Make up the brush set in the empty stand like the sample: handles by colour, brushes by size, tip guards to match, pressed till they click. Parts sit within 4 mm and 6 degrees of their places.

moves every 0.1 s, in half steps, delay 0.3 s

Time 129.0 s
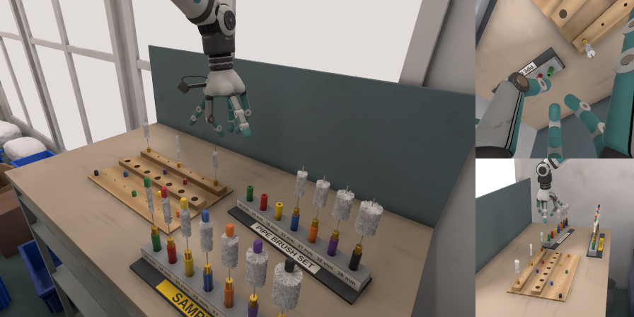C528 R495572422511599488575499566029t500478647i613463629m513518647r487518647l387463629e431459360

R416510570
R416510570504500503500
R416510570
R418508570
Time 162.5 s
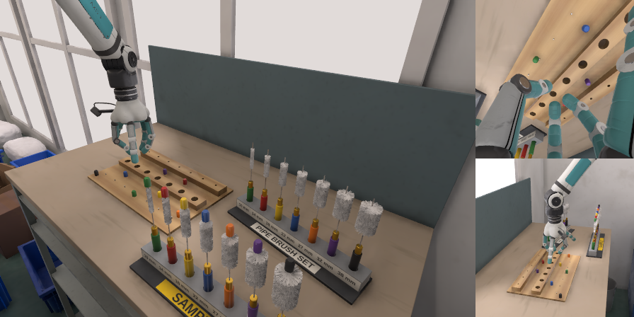C528 R427597439507600493584499555022t500481646i612463629m511516647r489515647l387464629e405461376

R403538528502504504500
R409540527504504503500
R420542522504502503500
R445534515
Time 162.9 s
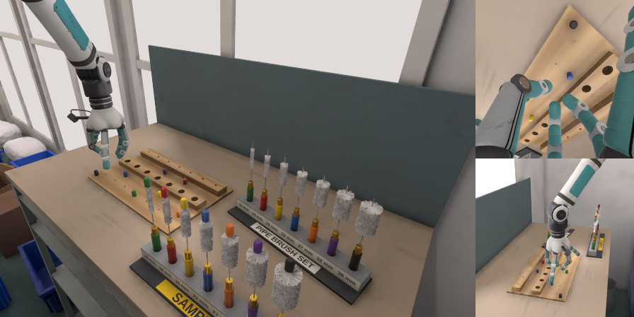C528 R405605447504600494585499553022t500481646i612463629m511516647r489515647l387464629e395467382

R470524507
R489512501
hold
hold
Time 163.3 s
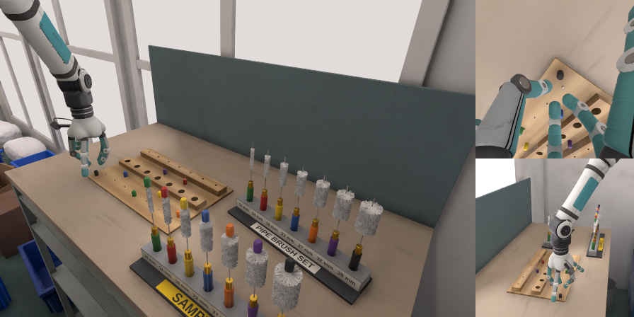C528 R388614452503600495586500552022t500481646i612463629m511516647r489515647l387464629e387474388

hold
R499512503501504502500
R499526507503508501500t500501500m499499500r501498500
R500534504503506501500t500504500m497496500r503496500
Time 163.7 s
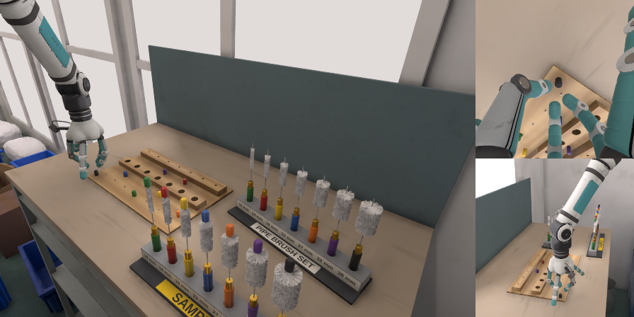C528 R387616453503600496586500552022t500481646i612463629m511516647r489515647l387464629e386476388

R500532500r503496500
R501520497t500504501m497496500r503495500
R499504498500500500500t500504501m497496500r503496500
Rt500505500m497496500
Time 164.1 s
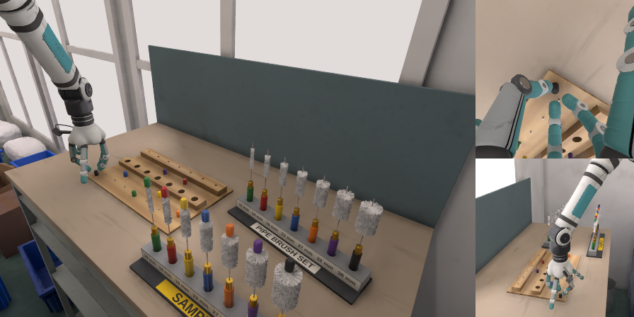C528 R386621454502600497587500549020t500482646i612463629m511515647r490514647l387464629e387480390

Rt500503498m498498498r502497498l500500501
R498494496t500505496i496501503m497496497r504495496l503501503
R501484497t500507495i494502505m496495496r505494495l506502505
R506472495i494502505l506502505
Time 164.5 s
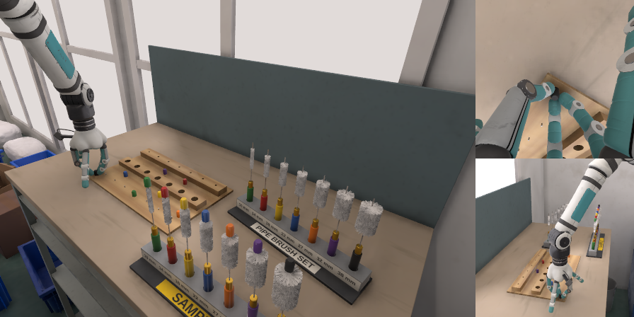C528 R387624454502600496587500548010t500486648i612463629m508511647r493510648l387464629e387482391

R528460480t500507496i494502505m496495496l506502505
R553454466i494502505m496494496l506502505
R574456454i494502504r504494496l506502505
R584460448t500508496i494502504l506502504
